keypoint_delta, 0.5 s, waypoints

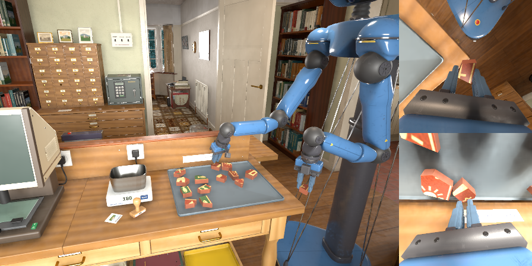R 91 586 1205, -20 91 37, -87 1 -49, 12. L 442 546 867, 0 100 0, 77 0 -63, 34. Base. Camera 642, 0 34 94, 100 0 0

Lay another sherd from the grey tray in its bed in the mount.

R499515497500501500500501500 L500500500493499507508499494 B500500500
